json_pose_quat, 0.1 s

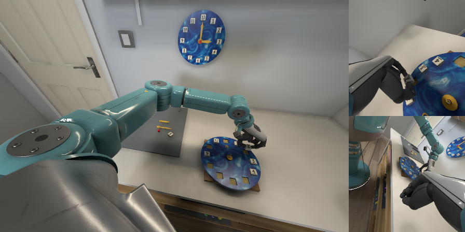R 502 -261 143, 0 0 -100, 0 100 0, 0, tips 11 43 121, 22 48 125, 3 51 126. L 589 59 63, 0 0 -100, -62 79 0, 9, tips 18 -30 107, 18 -62 109, 7 -45 63. Base. Head 47 41. Camera 154 61 501, 52 55 -66, 73 -68 0
{"right": {"position": [0.502, -0.261, 0.143], "rotation": [0.002, -0.001, -1.000, 0.000], "gripper": 0.000, "thumb": [0.011, 0.043, 0.121], "index": [0.022, 0.048, 0.125], "middle": [0.003, 0.051, 0.126]}, "left": {"position": [0.589, 0.059, 0.063], "rotation": [0.000, -0.326, 0.945, 0.002], "gripper": 0.009, "thumb": [0.018, -0.030, 0.107], "index": [0.018, -0.062, 0.109], "middle": [0.007, -0.045, 0.063]}, "base": [0.000, 0.000, 0.000], "head": [0.819, 0.715]}

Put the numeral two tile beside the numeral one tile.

{"right": {"rotation": [0.002, -0.001, -1.000, -0.001], "thumb": [0.010, 0.042, 0.121], "index": [0.022, 0.047, 0.125], "middle": [0.003, 0.050, 0.126]}, "left": {"position": [0.593, 0.053, 0.052], "rotation": [0.000, -0.313, 0.950, 0.002], "gripper": 0.000, "thumb": [0.018, -0.035, 0.104], "index": [0.020, -0.053, 0.104], "middle": [0.007, -0.044, 0.064]}}
